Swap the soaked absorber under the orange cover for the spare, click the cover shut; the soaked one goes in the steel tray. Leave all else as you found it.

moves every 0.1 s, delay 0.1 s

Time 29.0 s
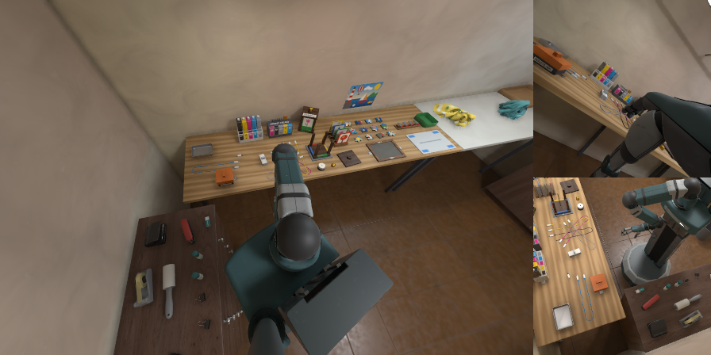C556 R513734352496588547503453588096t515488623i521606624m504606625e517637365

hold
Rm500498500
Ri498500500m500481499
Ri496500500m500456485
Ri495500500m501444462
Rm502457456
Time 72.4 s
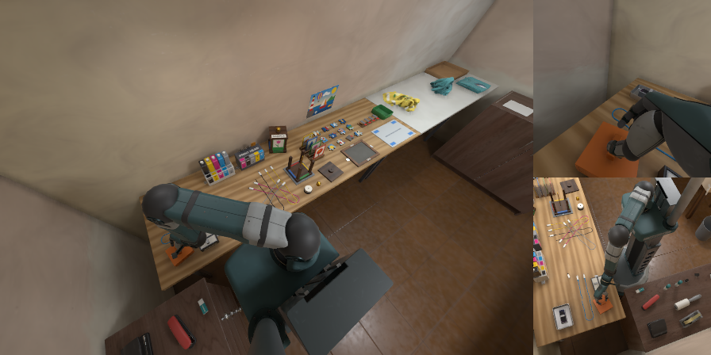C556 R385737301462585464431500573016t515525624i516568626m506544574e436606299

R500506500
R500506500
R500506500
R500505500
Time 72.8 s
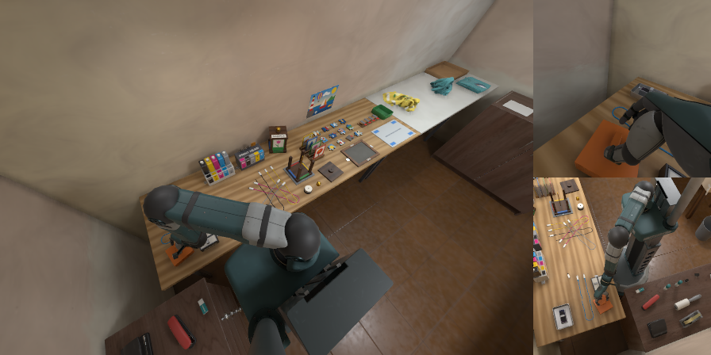C556 R386739301462585464431500573031t515515624i516578626m506544574e436608299

R500505500
R500506500
R500507500500500500500
R500508500
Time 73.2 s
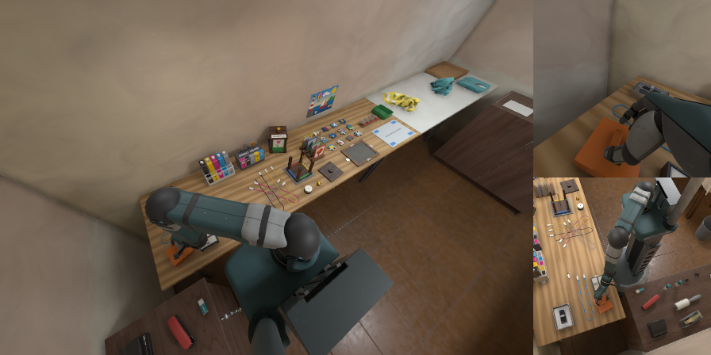C556 R385741301462585464431500573031t515515624i516578626m506544574e436610299

R500509500
R500509500
R501507500
hold
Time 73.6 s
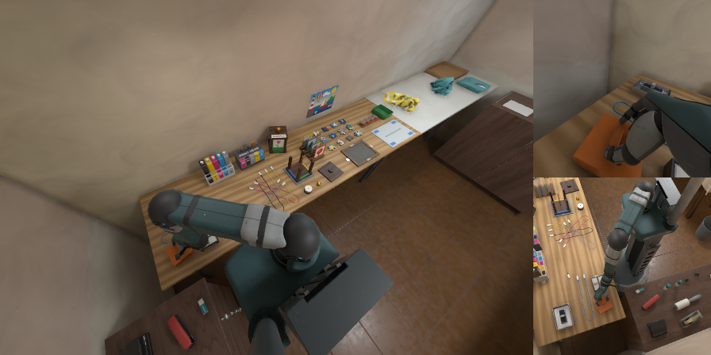C556 R385745301462585464431500573031t515515624i516578626m506544574e435614299

R500501500
hold
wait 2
R500500501t500506500i500495500
hold
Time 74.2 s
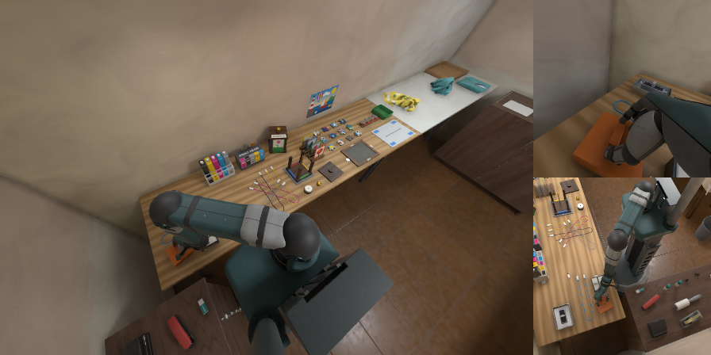C556 R385746301462585464431500573031t515515624i516578626m506544574e435615299

R500500501t500506500i500495500
Rt500501500i500498500
Rt501517497i501481496m500500498
Rt503534489i504465488m500500497
Rt505546480i507456479m500500497
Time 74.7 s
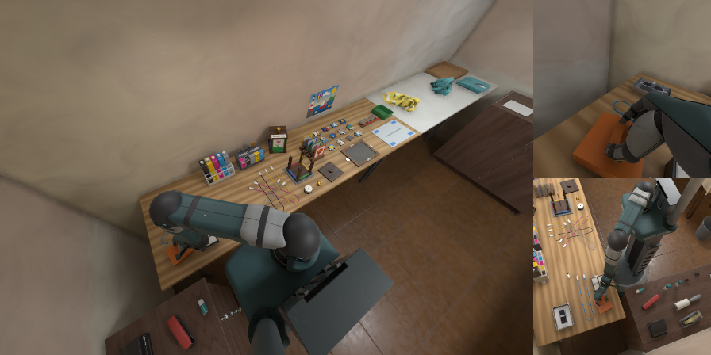C556 R385746301462585464431500573025t515519625i515574626m506544574e435615299

Rm500500497
Rt505546480i508455479m500500497
R500498500m500500497
R500489500i508454478m500500497
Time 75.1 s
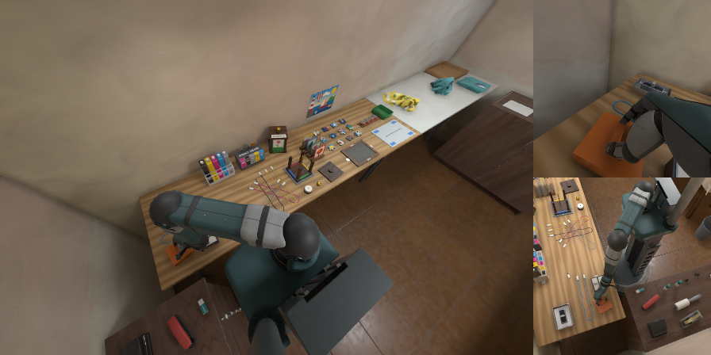C556 R385746301462585464431500573022t515522624i515573625m506544570e435615299

R501477500
R503464501m500500497
R509458504500501500500
R523468511500504500500m500500497
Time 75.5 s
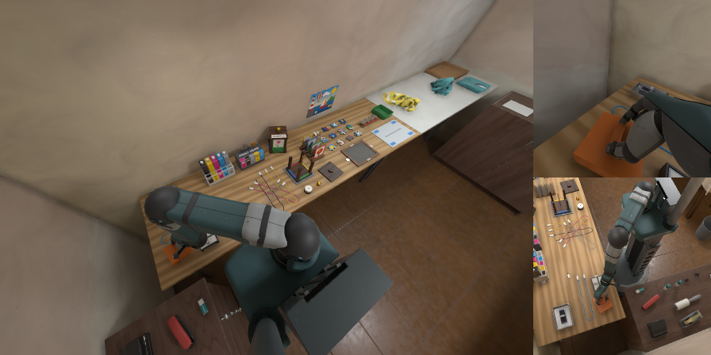C556 R386737301462585464431500573022t515522624i515573625m506544567e436606299

R538485517500506500500
R546496520499507500500
R547500521499508500500m500501498
R547501521500509500500
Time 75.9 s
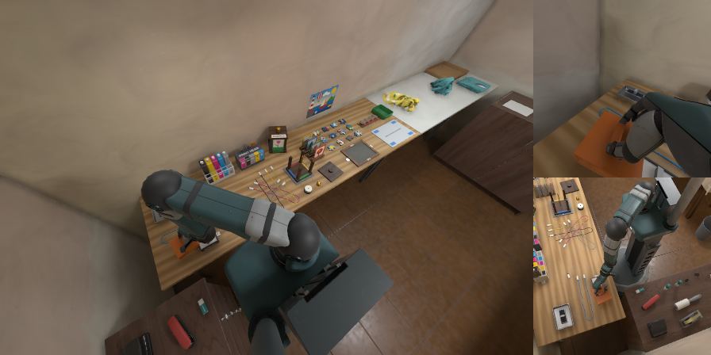C556 R399729307460585467437500578022t515522624i515573625m506544564e439597305

R545502521500509500500
R533505516500507500500
R520509509500504500500
R509509504500502499500
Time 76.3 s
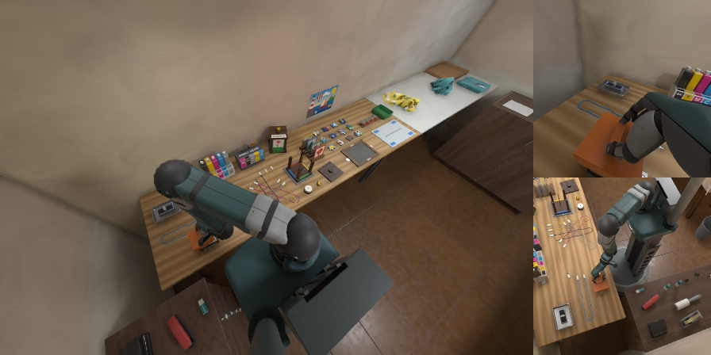C557 R416729315456585472447500585023t515522624i515573625m506545562e442600314

R503504502
R501501501
R501500501
hold
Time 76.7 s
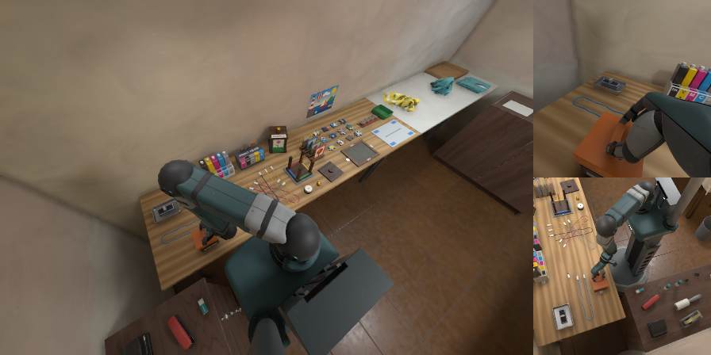C556 R419732316456585473448501586023t515522624i515573625m506545562e442602315

hold
R500508499
R500516498500500501500
R500517498
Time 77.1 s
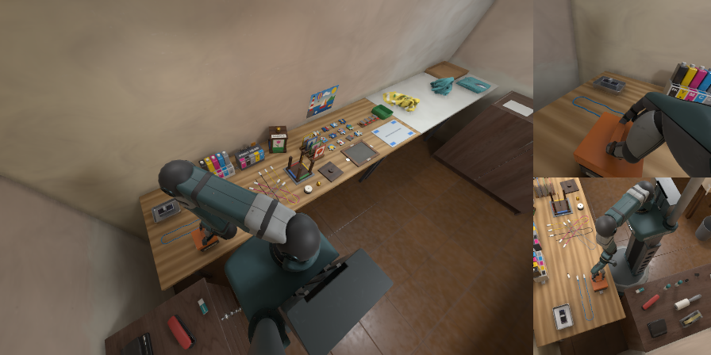C556 R419733316456585473448501586023t515522624i515573625m506545562e442603316

R499514500
R500512500
R500511500
R500514500
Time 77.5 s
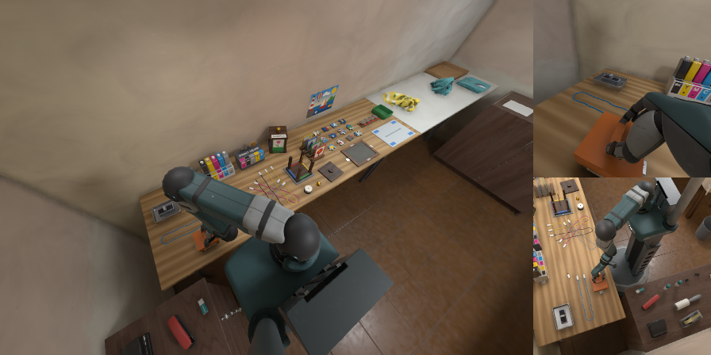C556 R419739316455585473448500585022t515522624i515573625m506545562e441610316

R500517500
R499517500
hold
hold
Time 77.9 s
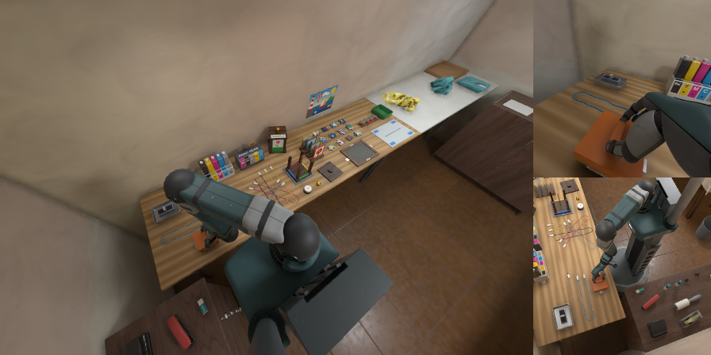C556 R418740316454584473448499585021t517524624i516575625m506545562e439612316

hold
R498504501t501523493i502474493
R498496501t499500500i500499500
R498495501t500498500i500502500
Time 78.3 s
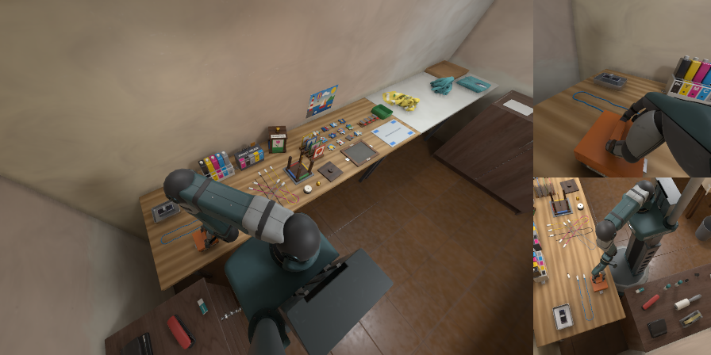C556 R418739316454585473448499585022t517523624i516575625m506545562e440611316

Rt502497500i501505500
Rt502490499i501509500m500499503
R500498501t501490500i500508500m500499506
R500491500t498493500i499502500
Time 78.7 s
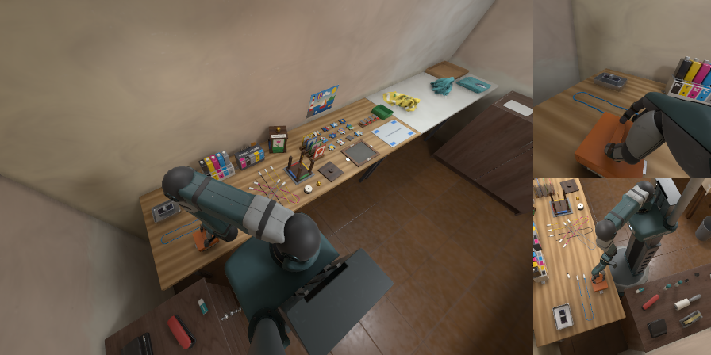C556 R419738316455585473448500585029t517518624i516580625m506545563e441609316

R501482500t498498501i499498501m500500506
R506472498t498501500i499497500m500500506
R511465496
R515462495t500501500i500499500m500500503
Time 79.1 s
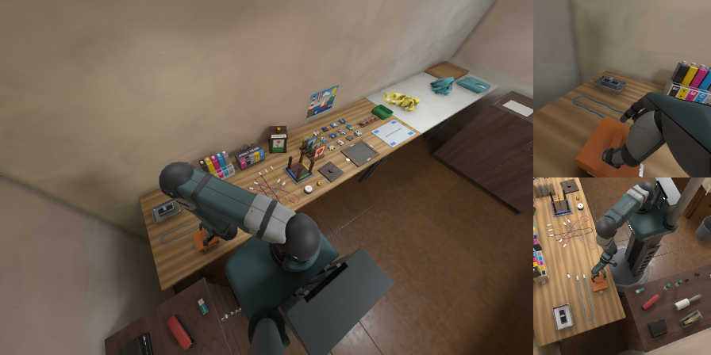C556 R420731316455585473448500586037t515511624i515582626m506544571e442603315

R516465494
R514473495m500500501
R509481496
R505490498
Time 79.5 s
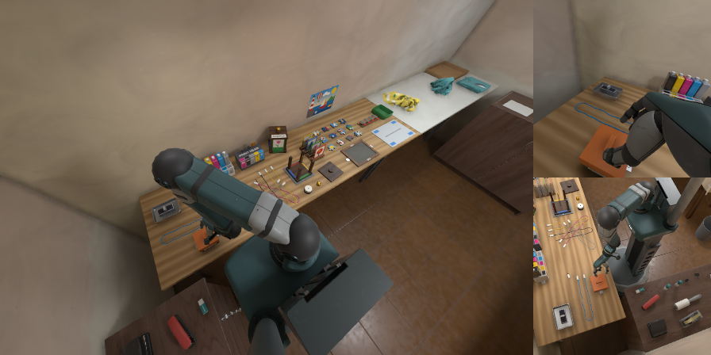C556 R426717314455585473448500586035t515512624i515581625m506544574e446589314

R502496499
hold
hold
hold
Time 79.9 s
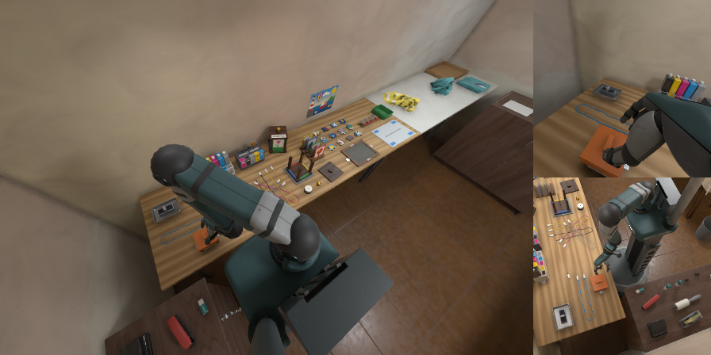C556 R427714313455585473449500586035t515512624i515581625m506544574e447586314

hold
hold
R500500500
hold
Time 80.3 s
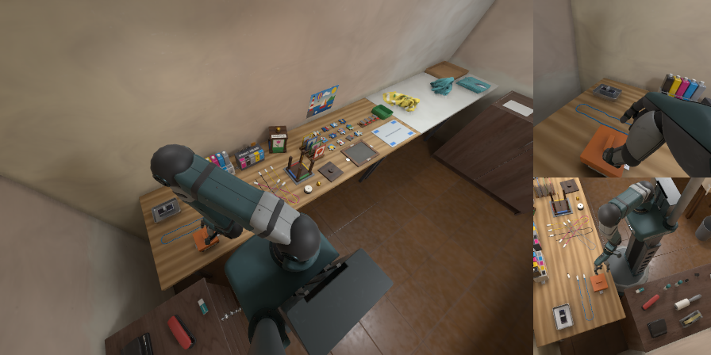C556 R427714313455585473448500586035t515512624i515581625m506544574e447586314

hold
hold
hold
hold
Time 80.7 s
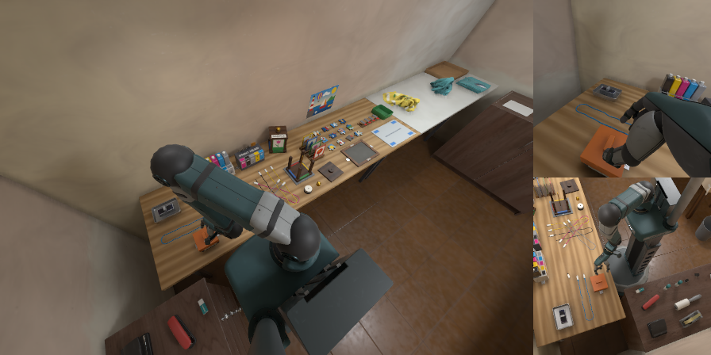C556 R427714313455585473448500586035t515512624i515581625m506544574e447586314

done
